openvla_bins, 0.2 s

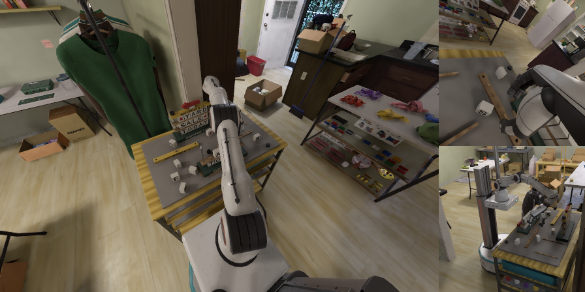R 82 -152 1012, 0 68 73, 91 30 -28, 65, tips 21 23 176, 34 109 178, 9 109 178, -14 57 94, -30 56 85. Base. Head -32 49. Camera 804, 0 -66 -75

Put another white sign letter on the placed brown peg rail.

138 123 152 128 119 118 120 128 128 128 128 128 128 128 128 128 128 128 128 128 128 128 128 128 128 128 128
